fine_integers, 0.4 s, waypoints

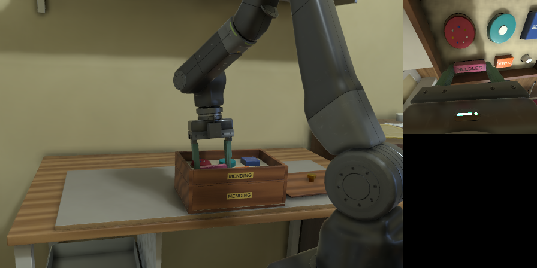R 481 43 122, -15 -2 -99, -28 -96 6, 74. Base. Camera -307 580 421, 82 -52 -22, -53 -85 4
48109,4343,12215,30595,-4462,-2331,7382,0,0,0

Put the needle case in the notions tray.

48163,4481,11461,30842,-4476,-1168,6404,14,6,-3
